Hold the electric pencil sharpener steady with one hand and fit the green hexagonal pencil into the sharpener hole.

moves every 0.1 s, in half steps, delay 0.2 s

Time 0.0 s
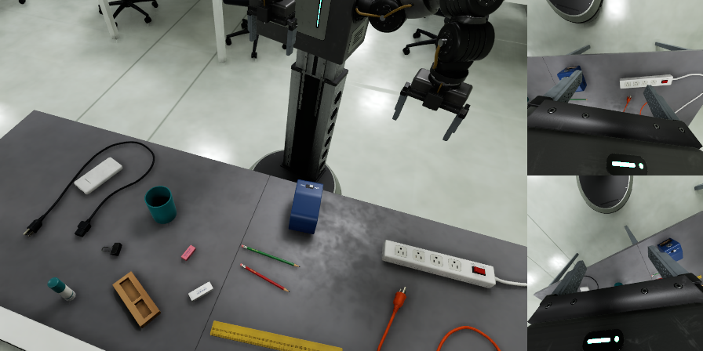C551 R506627463500600500582500443110e450547488 L594638395500600500583500444110e642547431

hold
B505500500
B518500500
B534500500
B546500500
B550500499
B544500499
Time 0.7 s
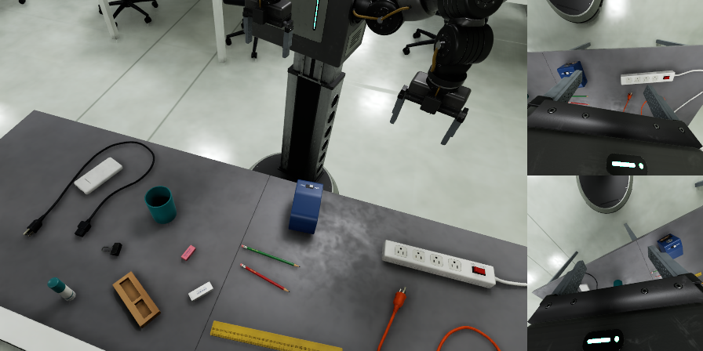C551 R504627459500600499582500443110e446547483 L592638391500600500583500444110e638547425

B530500499
B513500500
hold
hold
hold
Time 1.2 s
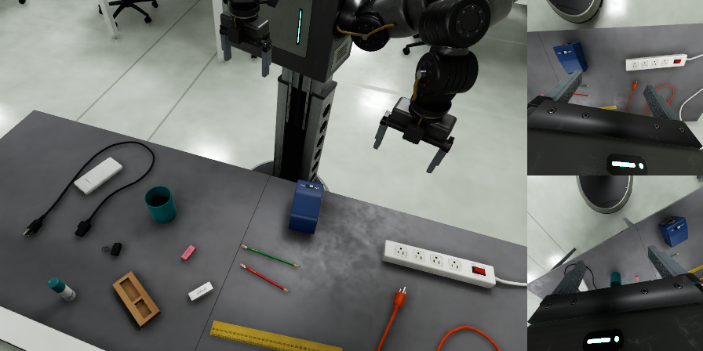C551 R491628440501600501582500443110e435547468 L579639372501600501582500443110e627547409

hold
hold
hold
hold
hold
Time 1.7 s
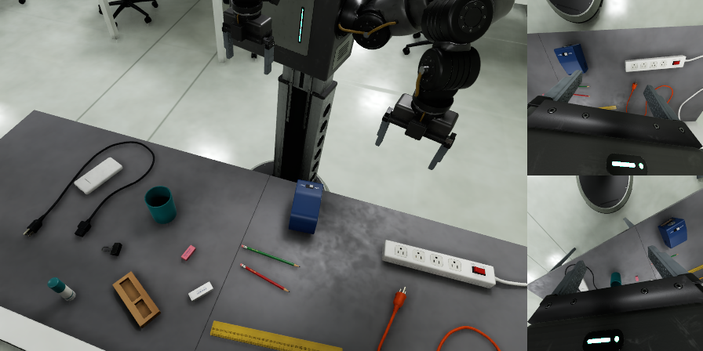C551 R491628441500600500582500443110e435547468 L579639373500600501582500443110e628547410

hold
hold
hold
L500502496
L504500497500504504500
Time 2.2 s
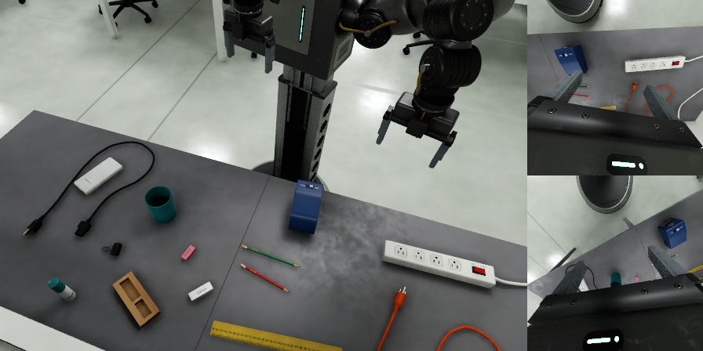C551 R492627442500600500582500443110e435547468 L580638374500600500582500443110e628547410

L507500494499506506500
L509502491498508508500
L511506485498508510500
L511508481497512512500
L512510479496514514500
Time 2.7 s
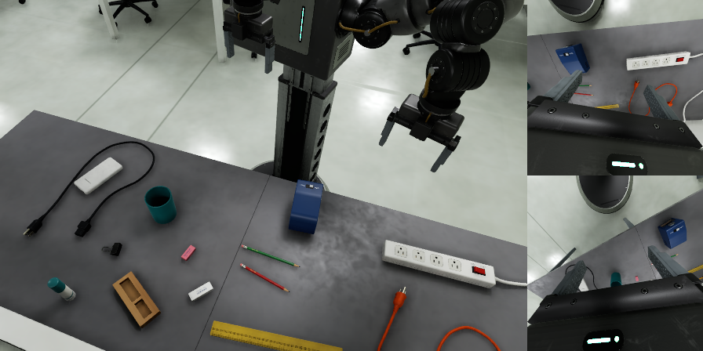C551 R492627442500600500582500443110e435547468 L581639373495600500580504440110e631550410

L515512478497516516500
L516516476497520516500
L515520474494522517500
L514526471491524520500
L510532469490528522500e539568501
